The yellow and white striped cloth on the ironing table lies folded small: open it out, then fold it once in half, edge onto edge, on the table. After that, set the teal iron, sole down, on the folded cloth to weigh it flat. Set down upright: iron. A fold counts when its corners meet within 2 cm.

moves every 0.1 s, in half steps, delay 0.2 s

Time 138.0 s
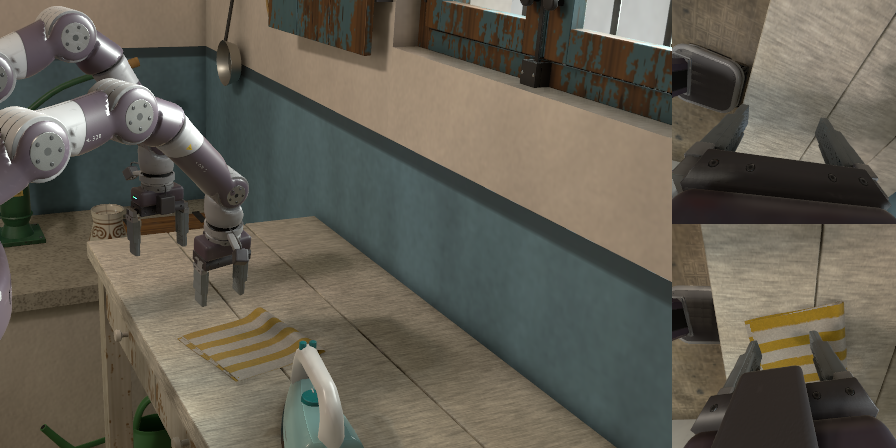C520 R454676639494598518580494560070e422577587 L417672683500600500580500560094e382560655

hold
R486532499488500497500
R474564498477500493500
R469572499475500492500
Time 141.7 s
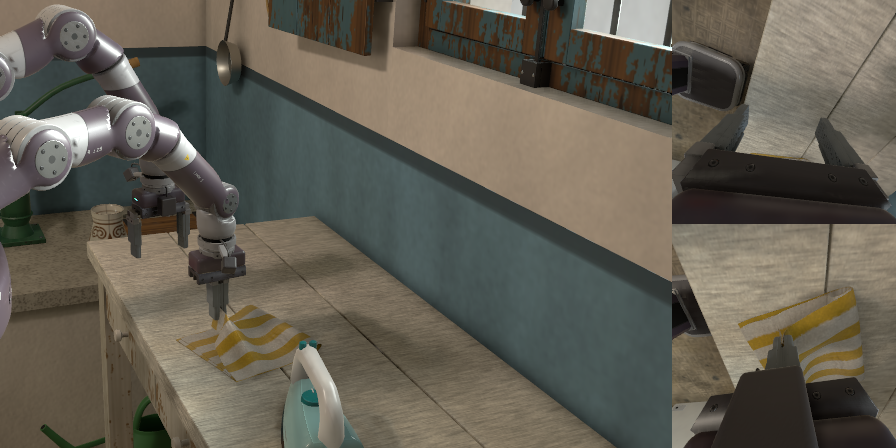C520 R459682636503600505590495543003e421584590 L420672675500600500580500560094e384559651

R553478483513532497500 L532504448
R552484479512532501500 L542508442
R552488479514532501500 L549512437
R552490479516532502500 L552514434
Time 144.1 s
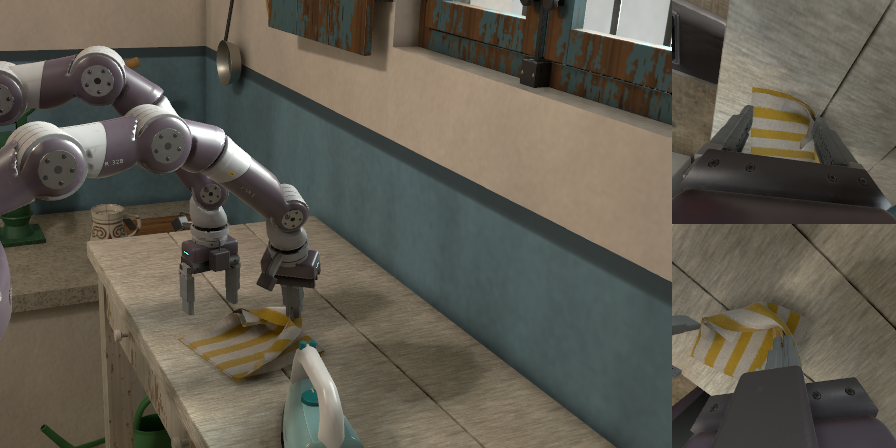C520 R490675625509595529597498477003e437585575 L449687638500600500580500560070e404576630

L496534499
L498524500
L498512500
hold
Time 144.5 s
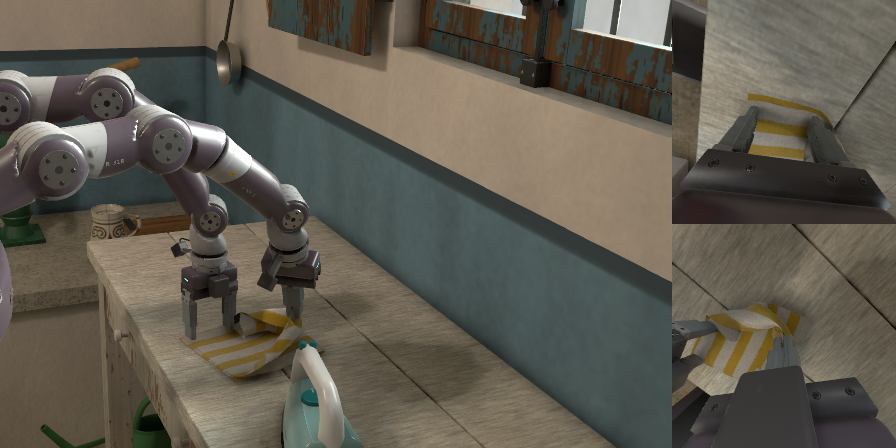C520 R490675625509595529597498477003e437584575 L448697637500600500580500560070e407583630

hold
hold
L498504500
L498508500
hold
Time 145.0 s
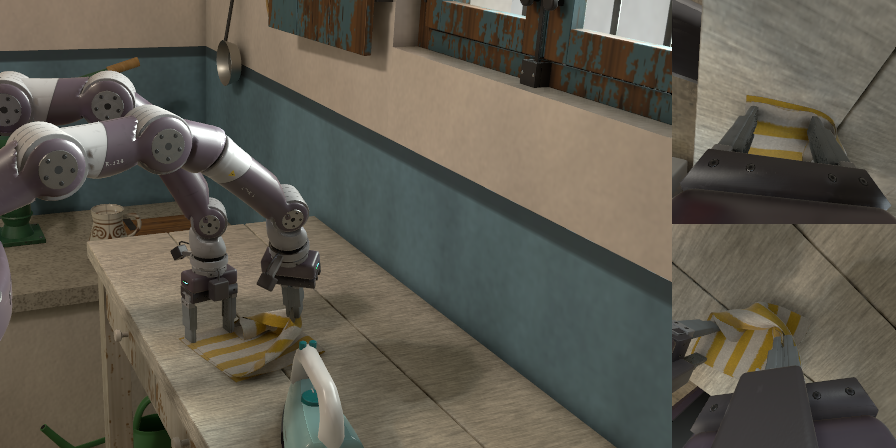C520 R490675625509595529597498477003e437585575 L448697637500600500580500560070e407583630

hold
L498508500
hold
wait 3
L498504500
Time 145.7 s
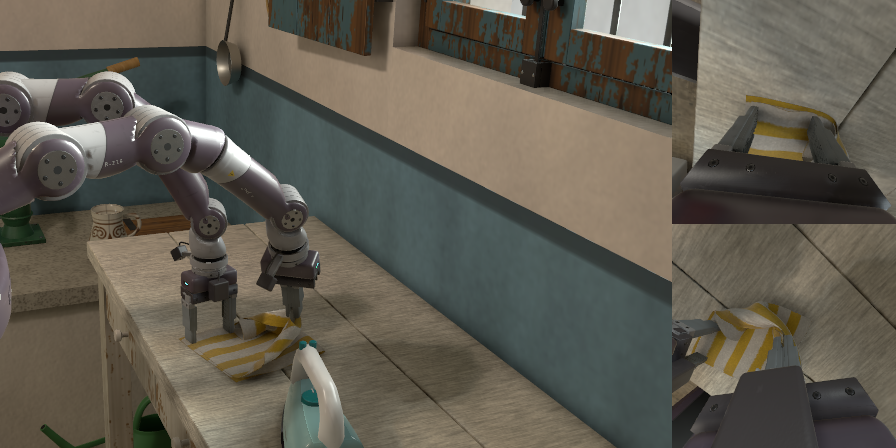C520 R490675625509595529597498477003e437585575 L448697637500600500580500560070e407584630

L498502498500500500490
L498502498500500500490
L498502498500500500490
L499502496500500500490
L499502496500500500490
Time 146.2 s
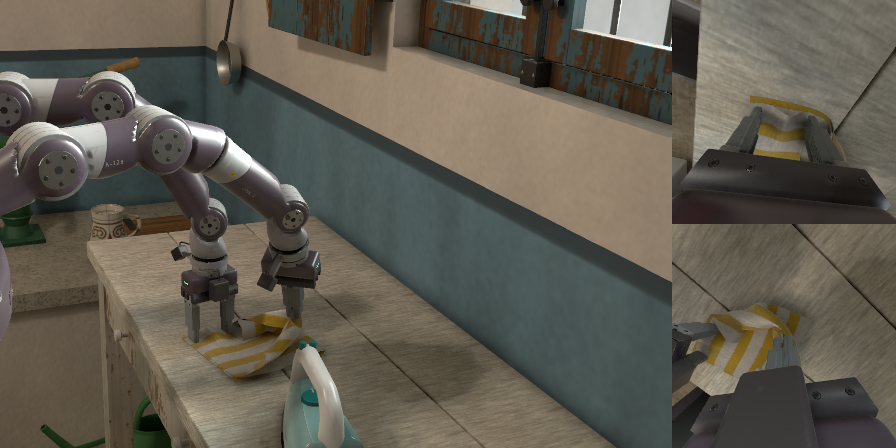C520 R490675625509595529597498477003e437585575 L449697637500600500580500560051e407583630

L499502496500500502490
L499502496500500502490
L499502496500500500490
L499502496500500500490
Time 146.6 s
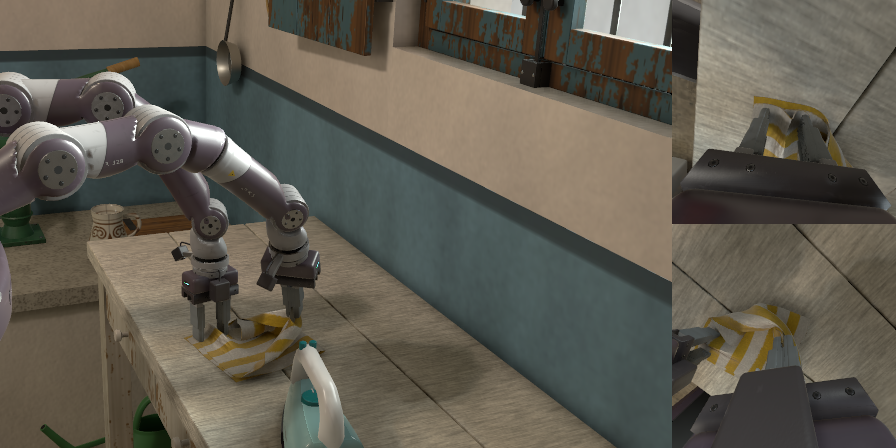C520 R490675625509595529597498477003e437585575 L449697637500600500580500560031e407584629

L501502496500500500490
L501502496500500500490
L498500498500500500490
L498498498500502500493
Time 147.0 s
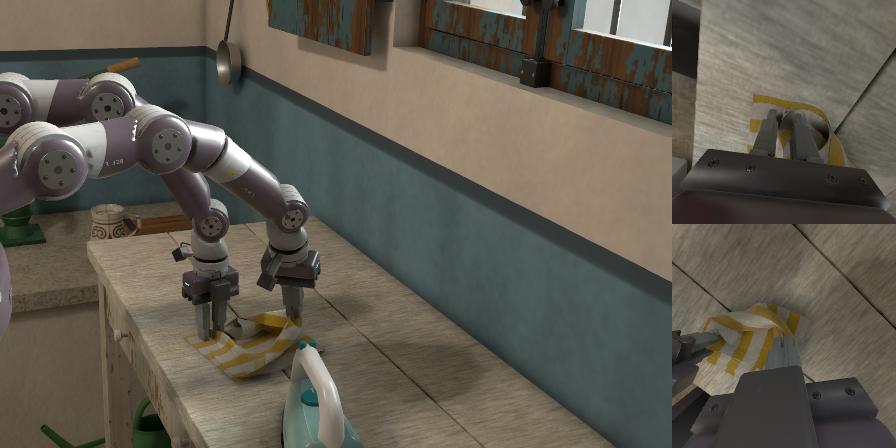C520 R490675625509595529597498477003e437585575 L449697636500600500580500560012e407584629

L498494500500502500494
L498484500
L498466500
L498454498
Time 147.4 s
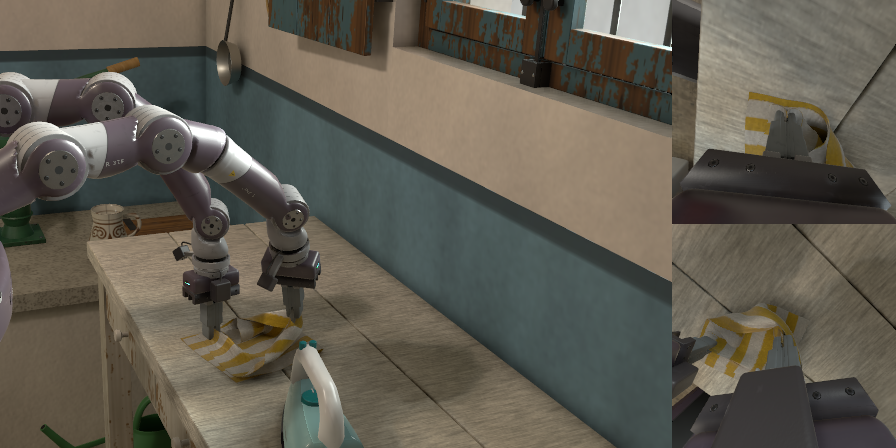C520 R490675625509595529597498477003e437585575 L449695636499600500581500559003e407583629

L497468497
hold
hold
L500498502
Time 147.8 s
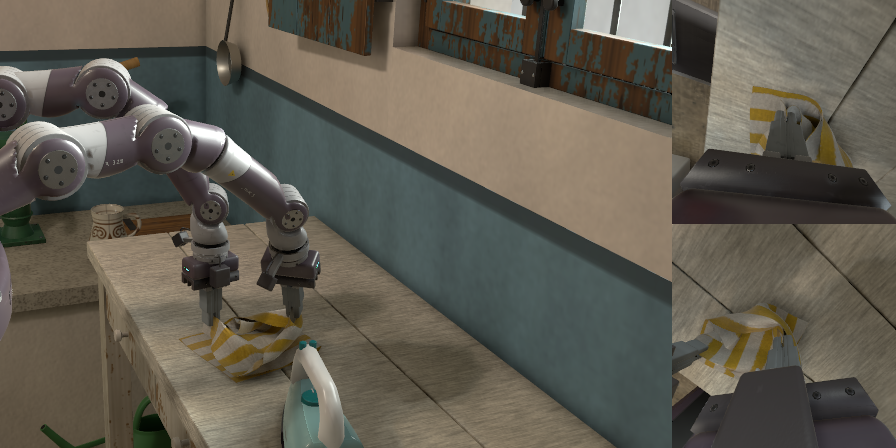C520 R490675625509595529597498477003e437584575 L449689636500600500581500559003e405578628

hold
L498498500
R500492498502508502500 L501490504500500498500
R511472498503530503500 L507468522503502495500
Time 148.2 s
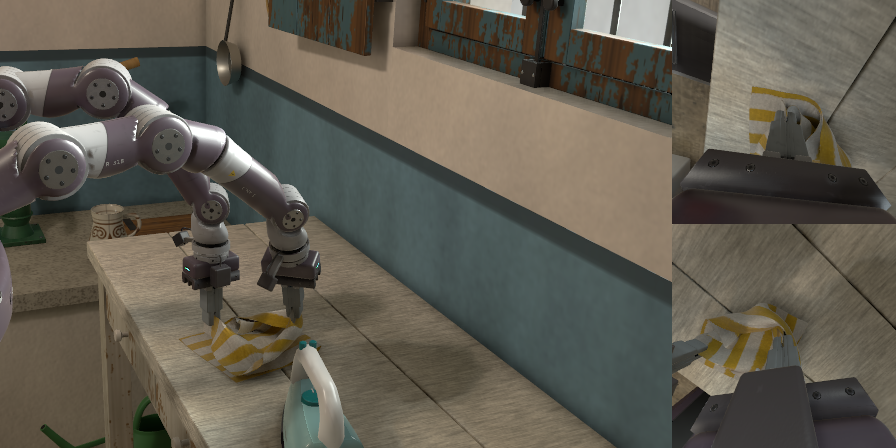C520 R490675625509595529597498477003e437584575 L449689636500600500581500559003e405578629

R521454499503548503500 L513446540504504491500
R523448499505554503500 L516436547504504491500
R522448501507556504500 L516438547504504491500
R525448499509556504500 L516438547504504491500
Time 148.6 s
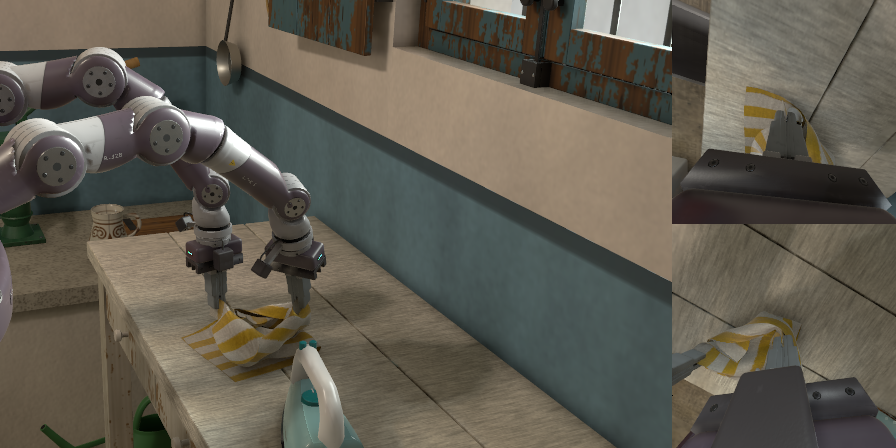C520 R494667625515594529586502449003e436580574 L452679643505600502582494557003e402571632

R525446499509554504500 L516438545504504491500
R523448499512554503500 L516438545506504491500
R523446499514556503500 L516436547506504491500
R523448499514556503500 L516436547506504491500
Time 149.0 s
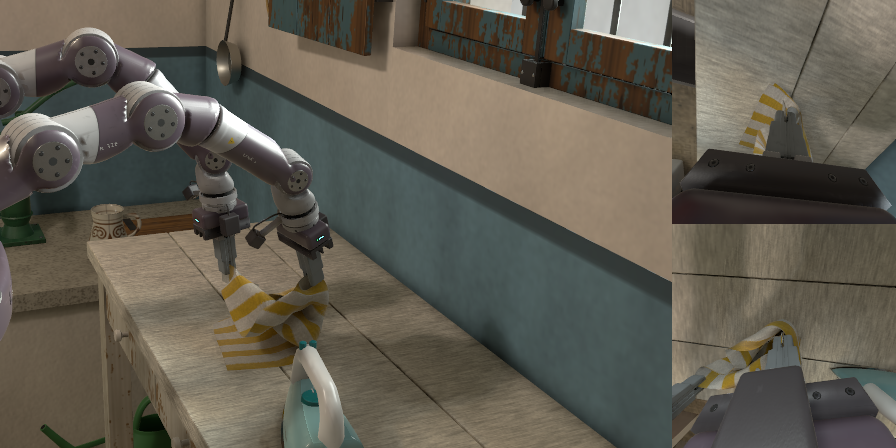C520 R501655625526592528552511415003e434574573 L457664655514599506583486554003e397564635

R525448499516554502500 L518438547506504491500
R527448500518554502500 L520440548507504489500
R531450501520552501500 L526440549509504486500
R538450505526548496500 L537442555513504480500
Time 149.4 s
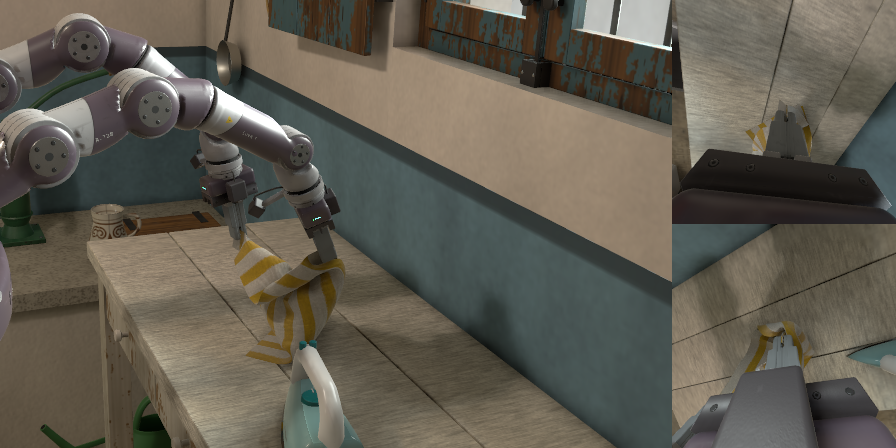C520 R507643625535590527514523404003e432570572 L462651666522597510583477550003e393560639

R545450508533546491500 L549442564516504473500
R549454509537544490500 L557444566521502470500
R551456512540542488500 L561444567524502466500
R555454512541540489500 L564446570524502465500
